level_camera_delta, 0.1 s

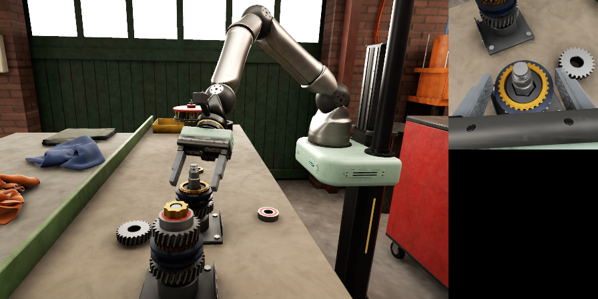R -56 220 554, -21 64 -74, -96 -1 26, 75. Base. Camera 328, 0 27 96, 100 -2 0

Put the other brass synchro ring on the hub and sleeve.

R500500500500500500503 B500500500
